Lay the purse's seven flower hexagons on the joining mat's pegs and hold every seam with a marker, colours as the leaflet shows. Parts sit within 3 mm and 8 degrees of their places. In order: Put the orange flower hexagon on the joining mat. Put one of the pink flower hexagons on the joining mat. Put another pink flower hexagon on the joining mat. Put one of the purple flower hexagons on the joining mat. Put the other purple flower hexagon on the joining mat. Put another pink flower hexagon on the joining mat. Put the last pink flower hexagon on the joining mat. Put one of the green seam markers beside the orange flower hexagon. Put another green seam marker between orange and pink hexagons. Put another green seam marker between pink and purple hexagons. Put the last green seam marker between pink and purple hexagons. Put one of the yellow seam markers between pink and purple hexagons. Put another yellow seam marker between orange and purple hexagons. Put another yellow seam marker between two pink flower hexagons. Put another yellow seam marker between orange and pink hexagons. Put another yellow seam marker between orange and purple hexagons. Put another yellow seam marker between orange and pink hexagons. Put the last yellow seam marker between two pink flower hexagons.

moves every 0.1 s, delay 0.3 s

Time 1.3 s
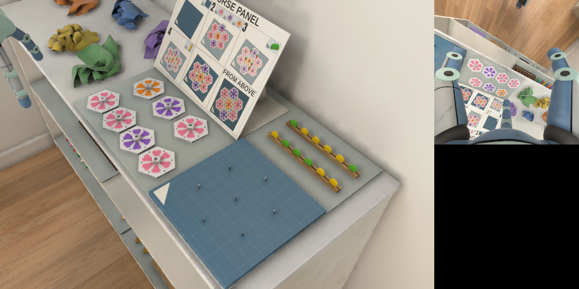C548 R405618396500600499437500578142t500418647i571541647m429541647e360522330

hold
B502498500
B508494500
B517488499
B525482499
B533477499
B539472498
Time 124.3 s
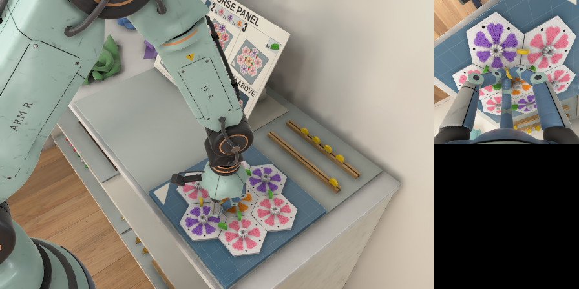C548 R504685370495600506534496594006t500491646i512507647m491504645e474543349

R499504500
R500505500500501500500
R500505500
R500503500500501500500i495495497m503501499
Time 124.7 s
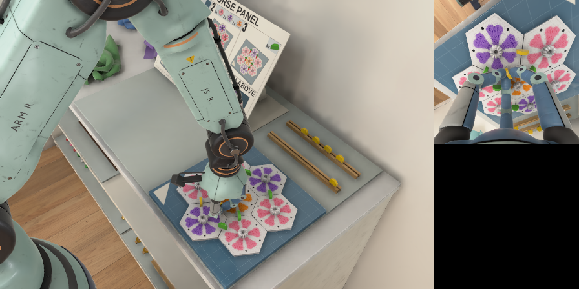C548 R503685370494600508537495593006t500491646i512507647m491504645e475544349

hold
hold
Rt500501500i497498499m501501500
Rt500501500i500501500m500499500
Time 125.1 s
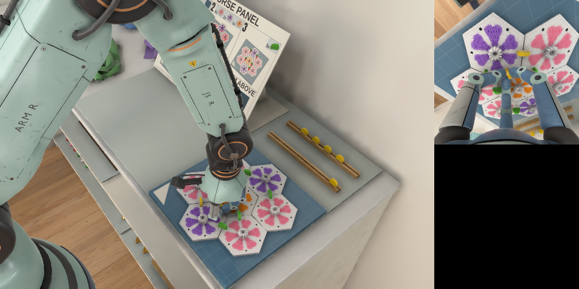C548 R503687370494600508538495592006t500491646i512507647m492504645e475545349

Rt500498500i502501500m498501500
Rt500495500i504502500m496502500
Rt500495500m495503500
Rt500496500m497502500
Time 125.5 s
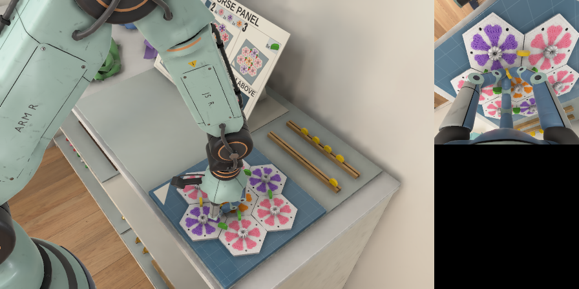C548 R503687370494600508538495592007t500491646i512508647m491504645e475545349

hold
Rt500498500
R500495500
R500486500
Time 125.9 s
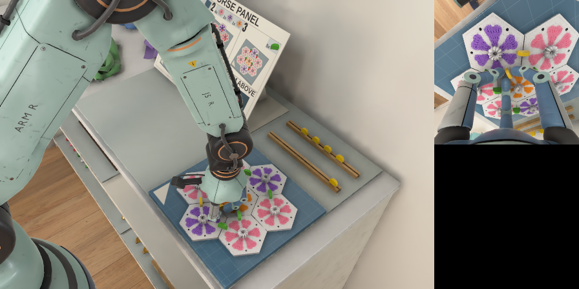C548 R503687370494600508538495592016t500485646i516510647m487506645e475545349

R508482503500495499500m499501501
R523484507500485498500t500499500i499499499m498502501
R535489511500477498500
R542495513499472498500t500499501
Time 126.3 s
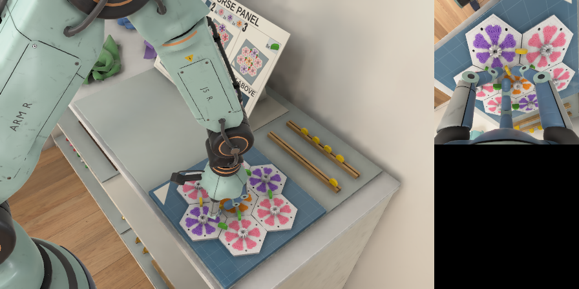C548 R505682371495600508535495594017t500484646i516510647m487506645e473542348

R543500514499471497500t500499501
R543501514500471497500
R543500514500471497500
R544500514500471497500
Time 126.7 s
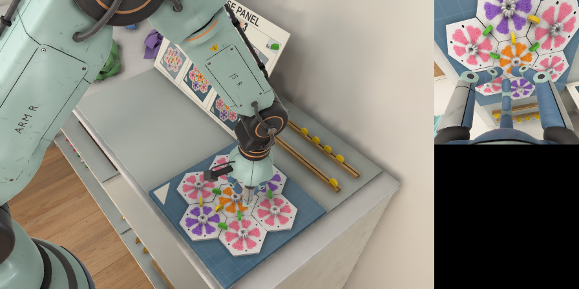C548 R522679376495600505496495600019t500483647i515509646m485508646e478547349

R544501514500471497500
R543501514499471498500
R542500513499472498500
R542500513500472497500
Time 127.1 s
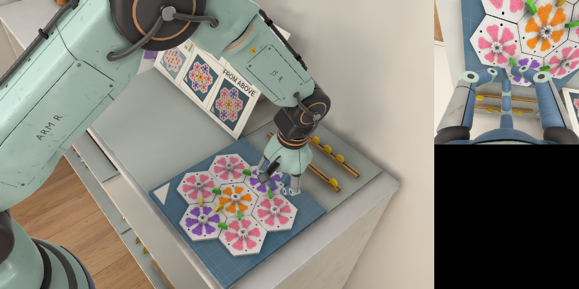C548 R541680382496600503452496588019t500483647i515509646m485508646e486557352

R543502514500471498500
R543504514499471498500
R535508511499477498500
R521513507500486498500
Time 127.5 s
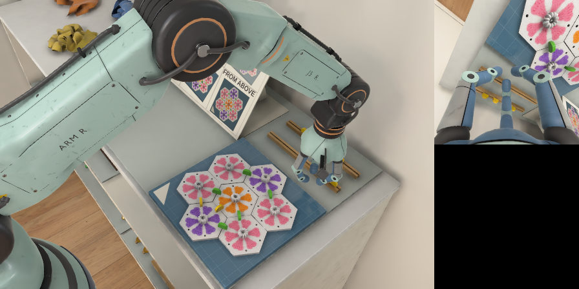C548 R560680388497600501419497559019t500483647i515509646m485508646e495572355

R509512503501494499500
R503505501
hold
hold
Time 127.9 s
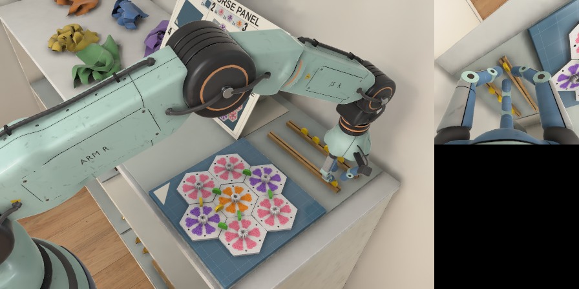C548 R570684391498600500407499538019t500483647i515509646m485508646e500586357

R501506500500501499500
R501512500500502499500
R501512501500502500500
R500509501
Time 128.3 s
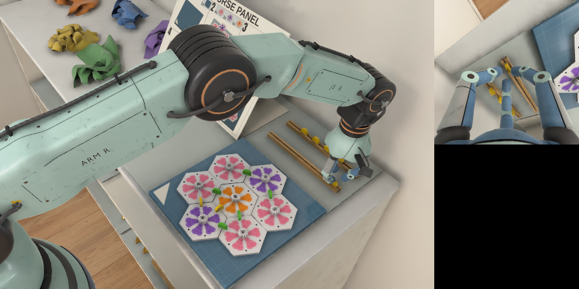C548 R571686391499600500408499538019t500483647i515509646m485508646e500586357

hold
R500501500
hold
hold
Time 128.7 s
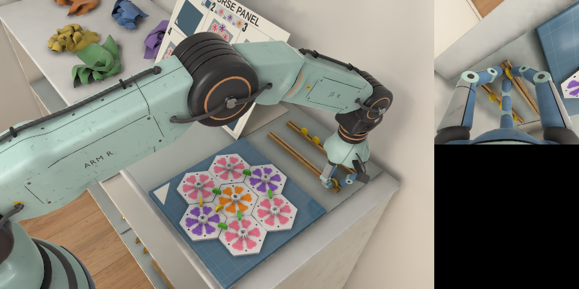C548 R571690392499600500408499540019t500483647i515509646m485508646e501589357

Rt500506499i496498500m504498500
Rt500506499
Rt500505500i496498500m504498500
Rt500504500i500499500m504498500
Rt500504500i500500499m504498500
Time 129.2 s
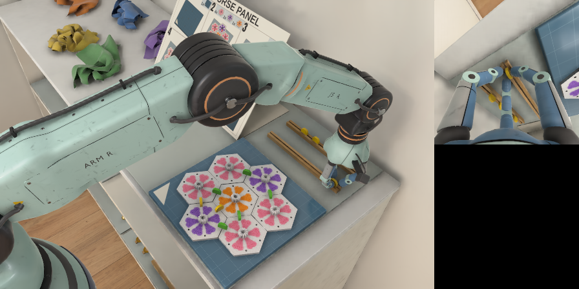C548 R571690391499600500408499540013t500487646i513508647m487507646e501589357

Rt500499500m504498500
Rt500498500m504498500
Rm505498500
Rt500501500m501500500
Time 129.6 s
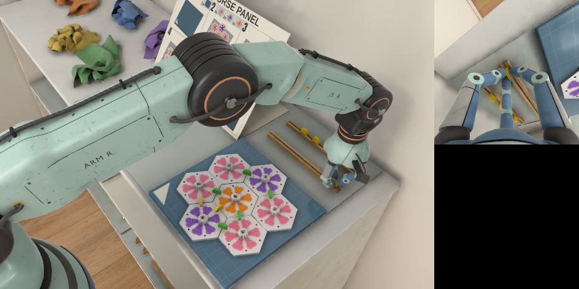C548 R571689392499600500408499540008t500489646i514508646m492504647e501589357

Rt500505498i495497498m505498497
Rt500506497i493496496m506497495
Rt500505498i493496497
R500496500
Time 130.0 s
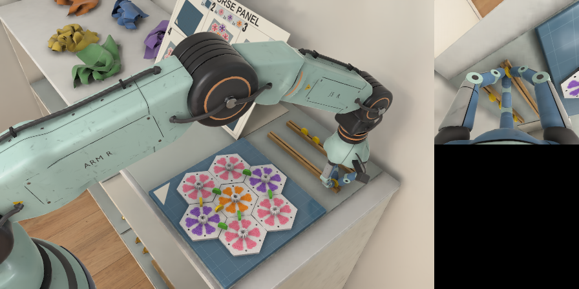C548 R571689392499600500408499540006t500490646i514508646m494503647e501589357

R500487500
R495480497500505500500
R486475491500513501500
R478479486500520501500
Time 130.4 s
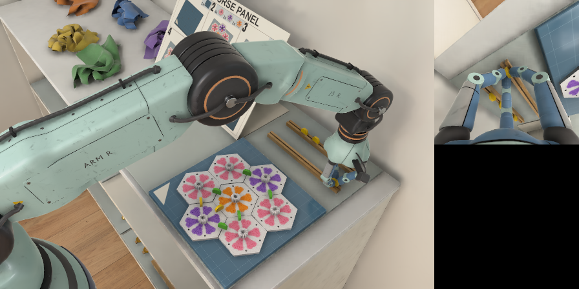C548 R571687392499600500408499540004t500491646i513507646m494503645e500587357

R473490482501525501500m506497497
R470498480501528501500
R469499480500529502500
R470499481500528502500
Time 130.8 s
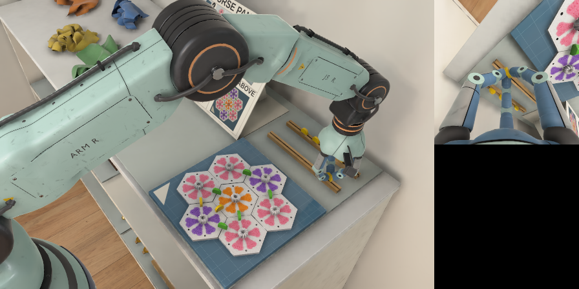C548 R562679386499600501423499564004t500491646i513507646m494503645e495571354

R470500481501528502500
R470500481501528503500
R470500480500528503500
R470500480500529503500
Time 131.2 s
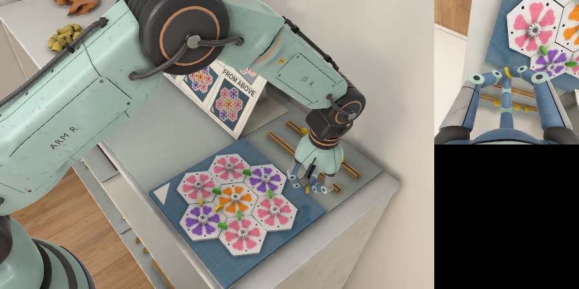C548 R549679377498600503458497591004t500491646i513507646m494503646e489559350

R470499480500529503500
R470501480500528503500
R471506481500527502500
R476511485500522502500
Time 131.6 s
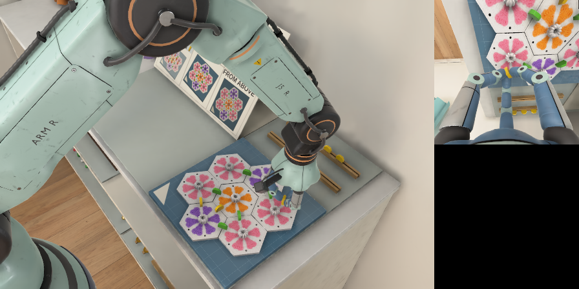C548 R535679369496600505501495600004t500491646i513507646m494503646e484550345

R486515491500513502500
R495513497500505501500
R499507499
hold
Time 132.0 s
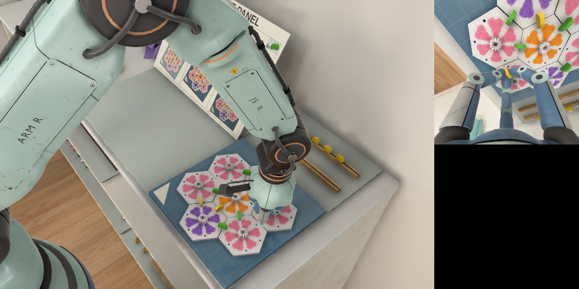C548 R525683362495600506532495595004t500491646i513507646m494503646e482548343

hold
hold
R500500501498502500500
R499501501497504499500
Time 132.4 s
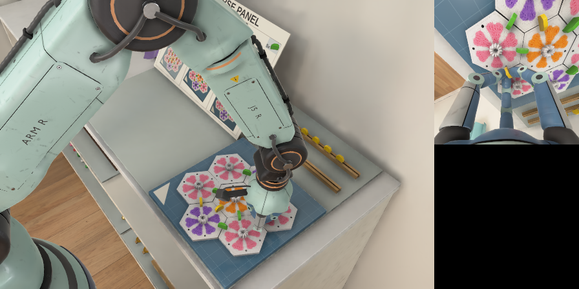C548 R525685362495600506534495594004t500491646i513507646m494503646e483549343

R499503501498503499500
R500504500
R500504500500502500500
R500504500500503500500
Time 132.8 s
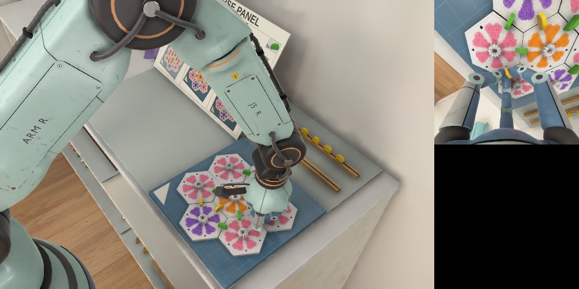C548 R525685362496600504537498593004t500491646i513507646m494503646e483549344

R500503500
hold
hold
hold
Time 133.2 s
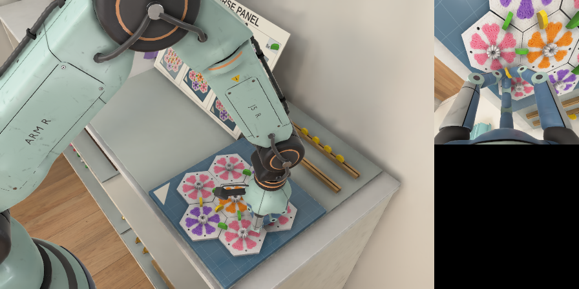C548 R525687362497600504540498592004t500491646i513507646m494503646e483550345

Rt500501499i496498498m502499498
Rt500495500i499500499m496503500
Rt500492501i502502501m491506501
Rt500492501m491506501
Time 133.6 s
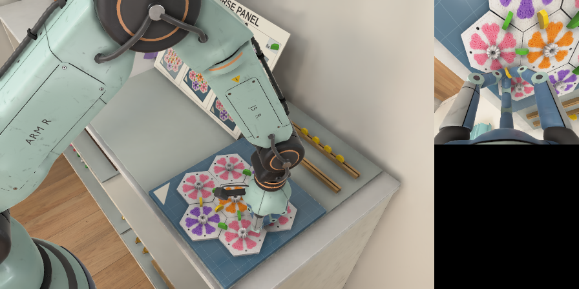C548 R525687362497600504540498592004t500491646i513507646m494503646e483550345

Ri503501501
Ri501501500
Rm499500500
R500499500
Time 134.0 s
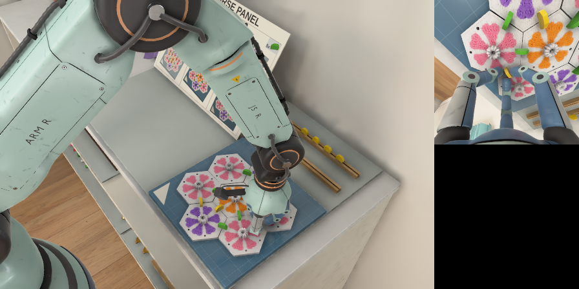C548 R525687362497600504540498592018t500483647i515509647m485508646e483550345

R500491500
R502483502500498500500
R512482511500489499500
R524486521501480498500
R531493528501474497500
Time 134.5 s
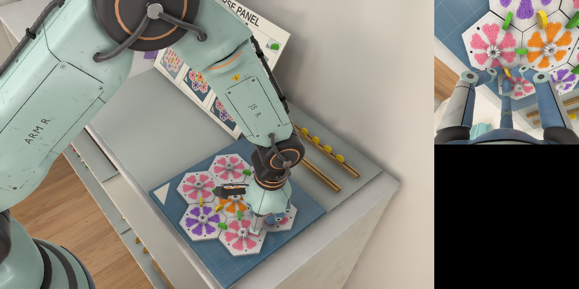C548 R525684362497600504539498592020t500482647i515509647m484509646e481548344

R534499531501471496500
R534501531501471496500
R534500530501472496500
R535500531500470496500
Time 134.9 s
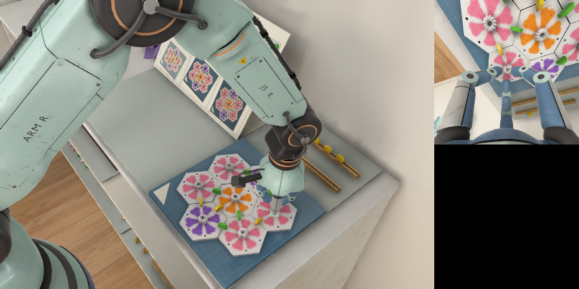C548 R536679372499600504508496600020t500482647i515509647m484509646e484552348

R534501531500470496500
R533501531500471496500
R534500530500471495500
R535501530500471495500
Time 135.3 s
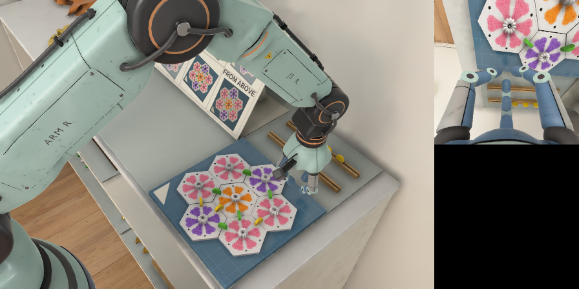C548 R551680385502600504464496593020t500482647i515509647m484509646e490563354

R534501530500472495500
R534503531499471495500
R531505528499474495500
R522510520500481496500
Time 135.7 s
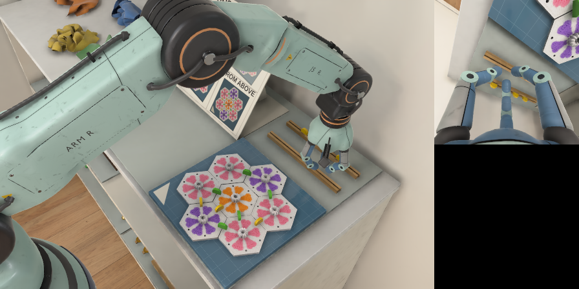C548 R566680399505600506427500568020t500482647i515509647m484509646e496579359

R513514511500490498500
R506510505500496499500
hold
hold
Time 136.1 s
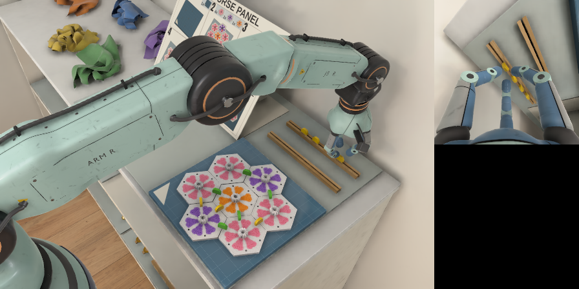C548 R578684409508600506408505539020t500482647i515509647m484509646e500600363

hold
R500505500
R500510500501500499500
R500511500
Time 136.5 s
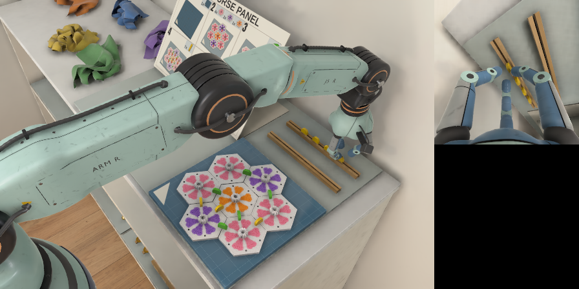C548 R578685410508599506408505538020t500482647i515509647m484509646e500601363

R500508500
hold
R500502500
hold
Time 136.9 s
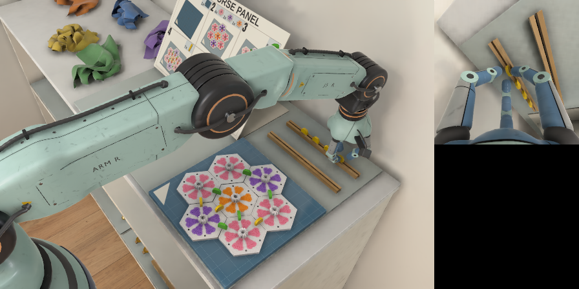C548 R578689410509599507408506538020t500482647i515509647m484509646e500602363

hold
Rt500505500i496497500m504498500
hold
Rt500505500i495497500m504498500
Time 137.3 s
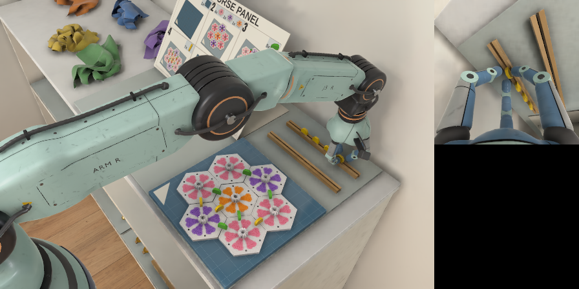C548 R578689410509599507408506538020t500482647i515509647m484509646e500603363

Rt500505500i499499499m504498500
R500500500t500505500m504498500
Rt500505500m504498500
Rt500501500m505498500
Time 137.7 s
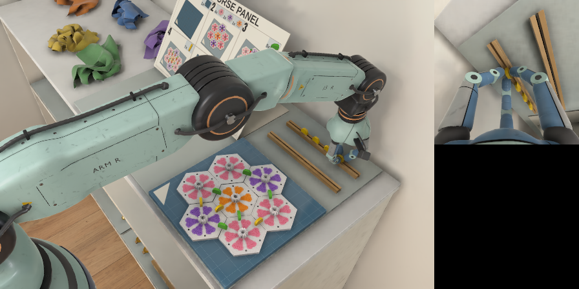C548 R578689410509599507408506538011t500488647i513508648m488506647e500602363

Rt500499500m505498500
Rm505497500
Rt500505498i495497498m504498497
R500498500t500508497i492496496m507497495
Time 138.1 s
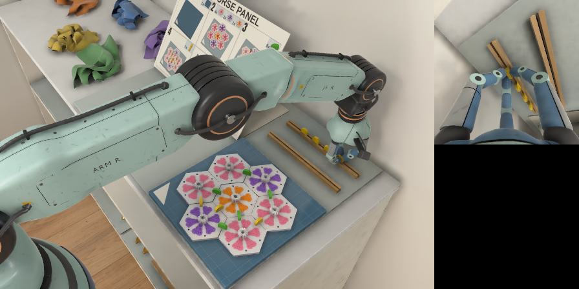C548 R578689410509599507408506538007t500491647i514508647m492504647e500602363

R500491500
R498482499500499500500m506497496
R487477492499496501500
R475477484498492501500
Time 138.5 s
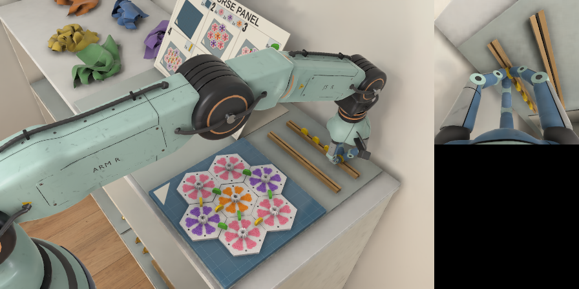C548 R578688410509599507408506538004t500493646i513507646m494504646e500601363

R465486478497489501500
R459496474496488502500
R455499473496487503500
R456500473496487503500
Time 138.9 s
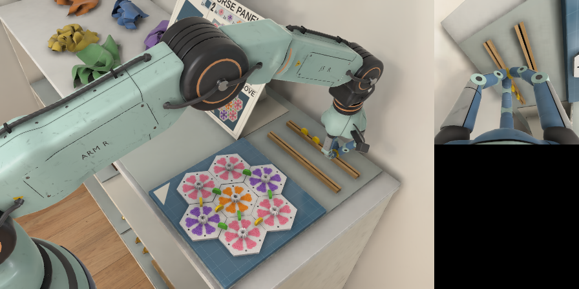C548 R569679404508600506404506528003t500493646i512507646m494504646e495580361

R456500473496487503500
R456500473497487504500
R457500474497487504500
R456501473497486504500
